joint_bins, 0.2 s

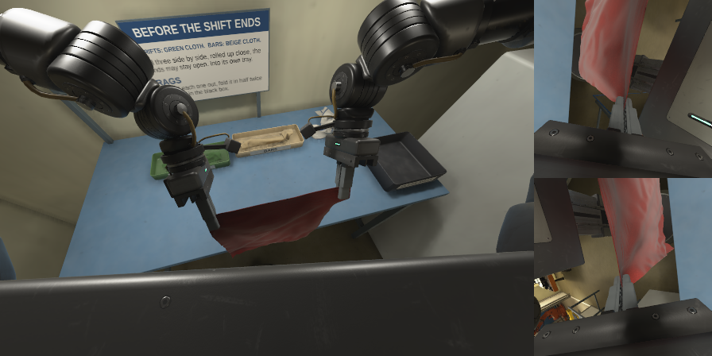R joints 117 30 -108 127 -63 53 93, 296 -178 324, -62 2 -79, 78 15 -61, 2. L joints 116 27 -106 137 -40 40 136, 242 98 324, -58 -21 -79, -78 -14 61, 2. Torso joints 838. Base. Head -3 57. Camera 119 -4 671, 54 -3 -84, -5 -100 0

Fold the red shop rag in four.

123 127 122 131 133 119 129 12 122 124 120 128 130 119 122 7 128 128 128 128 128 128
